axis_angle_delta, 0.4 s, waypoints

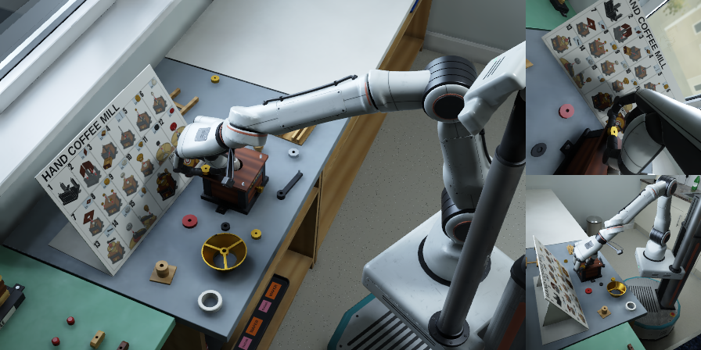R 570 347 94, 18 -28 -94, 85 53 0, 3, tips 24 47 154, 38 81 154, 9 61 96, -14 57 87, -30 57 78. Base. Camera -441 979 1389, 52 -42 -74, -63 -78 -1

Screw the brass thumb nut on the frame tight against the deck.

position: -0.4 0.1 -0.1; rotation: -0.01 0.00 -1.00 17.4; gripper: 0.0; thumb: 0.5 2.3 -1.1; index: -0.8 -1.8 -0.9; middle: 0.0 0.1 -0.6; ring: -0.1 0.2 -0.7; little: 0.0 0.2 -0.5
base: 0.0 0.0 0.1
